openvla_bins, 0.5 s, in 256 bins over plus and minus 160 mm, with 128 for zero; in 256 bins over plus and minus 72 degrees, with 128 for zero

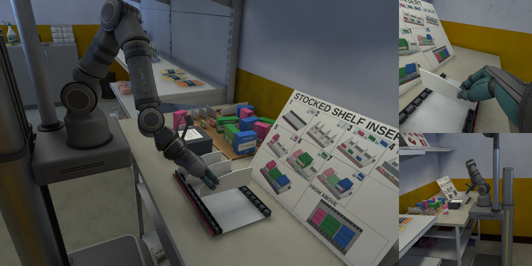R 35 124 676, 53 61 58, 43 40 -81, 0, tips 12 34 105, 18 46 106, 4 45 106. Base. Camera 495, 3 -90 -44

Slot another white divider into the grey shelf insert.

128 134 132 128 129 124 0 128 128 128 128 128 128 128 128 128 128 128 128
